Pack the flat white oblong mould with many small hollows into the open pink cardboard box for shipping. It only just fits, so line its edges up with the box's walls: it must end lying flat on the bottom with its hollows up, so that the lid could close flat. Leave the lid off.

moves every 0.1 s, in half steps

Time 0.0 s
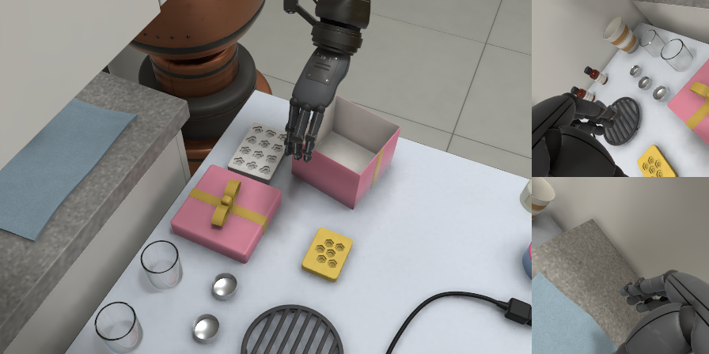C551 R407611378500600501455501410081t513490603i518589604m503590605r489590602e421514459 L514629382501600500544500590081t513510603i518411604m503411605r489410602e493518418

hold
Lt500501500i500498500
Lt500507497i500492496m500495498r500498499
Lt500513493i500486492m500490494r500492496
Lt499517489i500481487m500483488r500488493
Lt500514489i500485490r500483488
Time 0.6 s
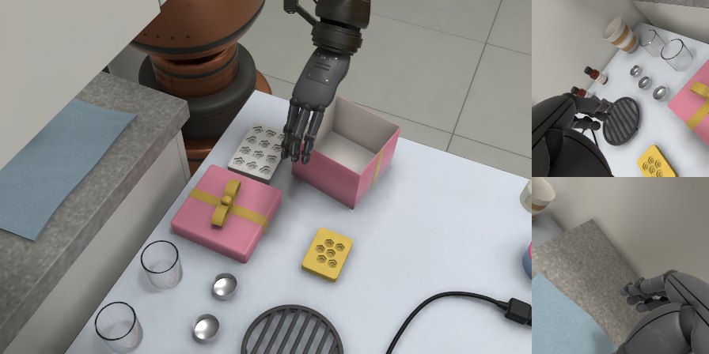C551 R407611378500600501456501410081t513490603i518589604m503590605r489590602e421514459 L514629382501600500544500590081t512525595i518396596m503397597r489400597e493518418

Li500491492m500491493
Li500496495m500494495r500492493
Lt500502497m500496497
Lt500501499
Lr500499499e517492504
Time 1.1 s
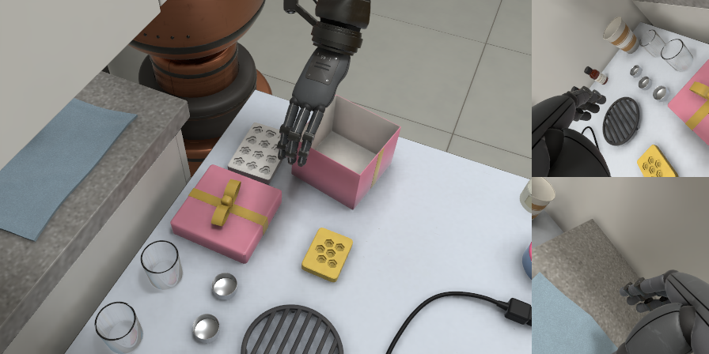C551 R407611378500600501456501410081t513490603i518589604m503590605r489590602e421514459 L514630382501600500544500590081t513531589i518390589m503389591r489390588e493518418

Le544480513
Le563476518
R500498502 L500498502e565478520
Le563482520
Le561486523
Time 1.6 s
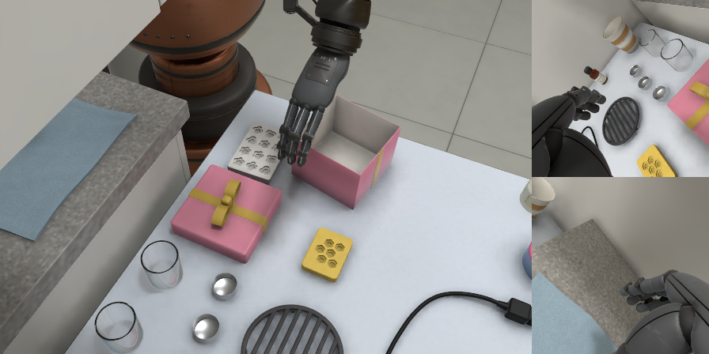C551 R407611378500600501456501410081t513490603i518589604m503590605r489590602e421514459 L514630382501600500544500590081t512531589i518390589m503389590r489389587e507513422

L500498500e559492523
Le557494523
Le555498523
L500498500e553502524
Le549504524
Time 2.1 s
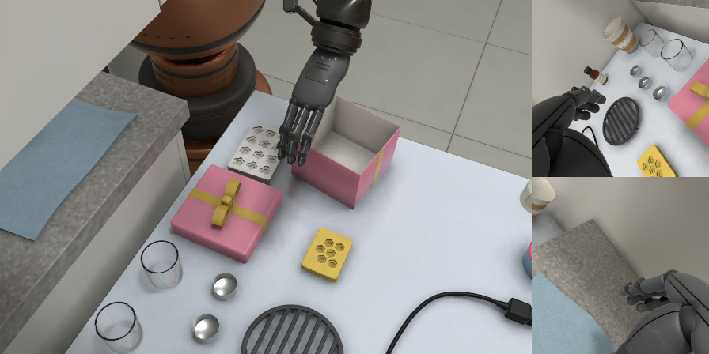C551 R407611378500600501456501410081t513490603i518589604m503590605r489590602e421514459 L514629382501600500544499590081t512531589i518390589m503389590r489389587e522511428

L497498506500508500500t500495506i500511509m500511509r500511509e539504519
L487500524500522500500t500489509i500510508m500510508r500510508
L480502537500532502500t500491507i500503502m500502501r500505504
L479504541502536502500t500501499i500502502m500503502r500503502
L479506541502536502500t500498501i500504503m500504503r500503502
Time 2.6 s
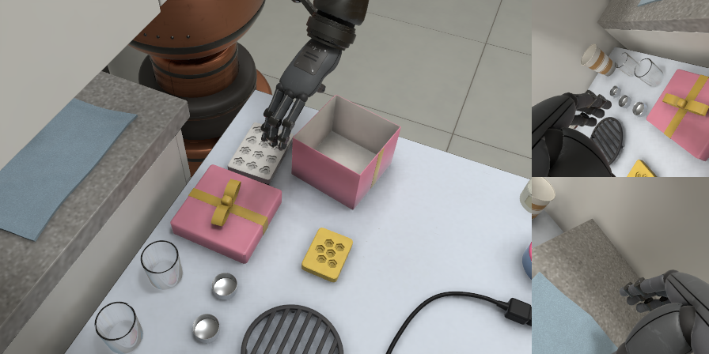C551 R407611378500600501456501410081t513490603i518589604m503590605r489590602e421514459 L510630389500600501564499576081t513524596i518397596m503397597r489398595e528512432

L479508539502536502500t500494504i500505503m500503502e510506503
L481510539502536502500t501481507i500514505m500508502
L480512537502536502500t500499500i500501501m500502501
L480516537502536502500t500499500i500501501
L480520537502536502500t500490503i500507503m500504502
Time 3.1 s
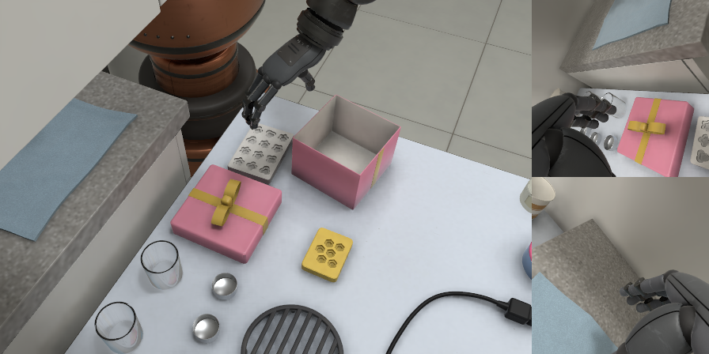C551 R407611378500600501456501410081t513490603i518589604m503590605r489590602e421514459 L505634399500600503586499551081t513515600i518405600m503402600r489401597e529514431

L482522535502536502500t500504498i500498499m500499500
L484524532502536502500
L484526530502536502500i500493497
L484530530502534500500
L485532526502534500500
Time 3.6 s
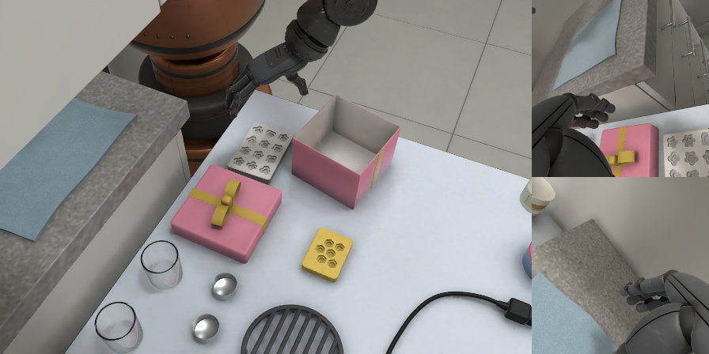C551 R407611378500600501456501410081t513490603i518589604m503590605r489590602e421514459 L500641408500600505598499520081t513519598i518402599m503401600r489401597e526520426

L487534524502536502500
L489536522502536502500e490538481
L490538519500536502500e496540484
L492540515500536502500e494542485
L494542513502536500500e492546485
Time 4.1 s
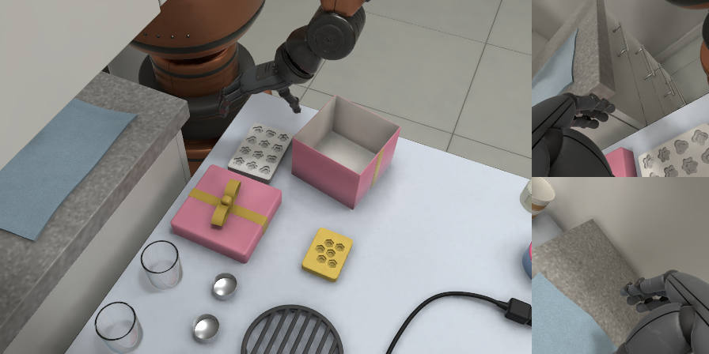C551 R407611378500600501456501410081t513490603i518589604m503590605r489590602e421514459 L498652413500600506599501486081t513520598i518402599m503401600r489401597e524531421

L493542511502536500500e492546487
L495542509502536502500e486548486
L497544506502530502500e491550489
L499550504500520500500e499556494
L498542502500510500500e506546499
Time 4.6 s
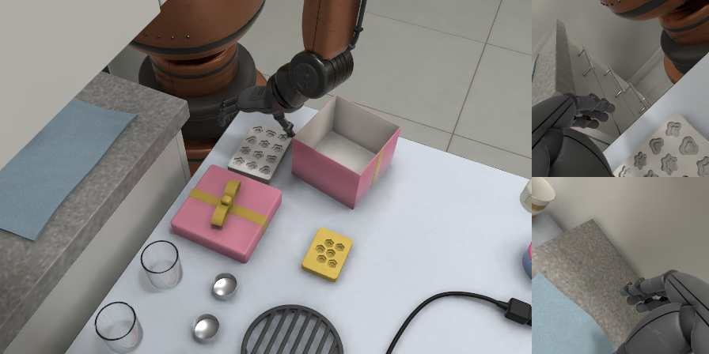C551 R407611378500600501456501410081t513490603i518589604m503590605r489590602e421514459 L497664415501600507592502460081t513520598i518402599m503401600r489401597e522544418

L500522502e504520501
hold
hold
hold
L501518496
L505538493
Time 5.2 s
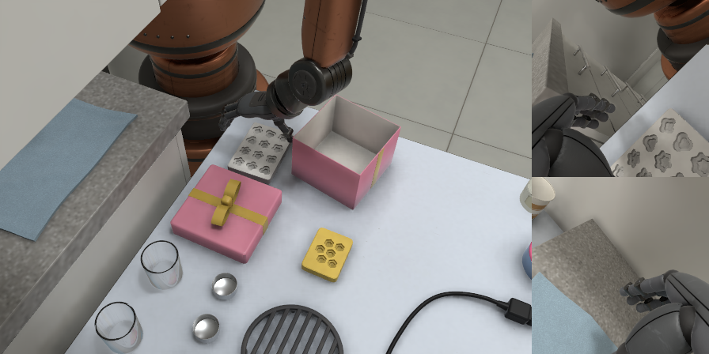C551 R407611378500600501456501410081t513490603i518589604m503590605r489590602e421514459 L497667414501600507592502460081t513520598i518402599m503401600r489401597e522549418

L503544496
L502540498t500497502i500503502m500503502r500504502
L500534500i500503501m500501500
L500524500t500499501i500503502m500503502r500503502
L500512500t500498500i500502501m500501500
